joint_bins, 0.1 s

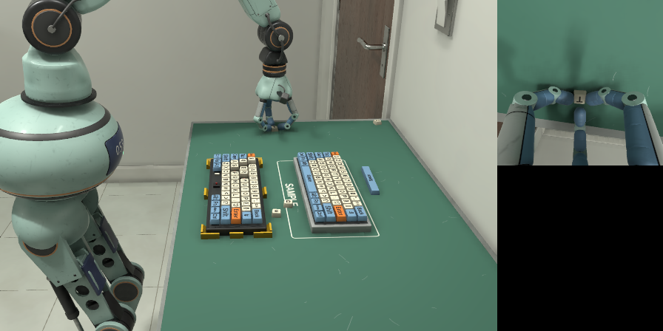R joints -13 43 102 -1 30 -148, 488 119 10, 0 1 -100, -95 31 0, 19, tips 0 -19 133, 15 9 133, -14 8 132. Torso joints 318. Base. Camera 380 -1203 540, 3 90 -43, 100 -3 0

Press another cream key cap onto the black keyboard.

128 128 128 128 128 128 31 128 128 128 127 128 127 129 127 128 128 128 128 128
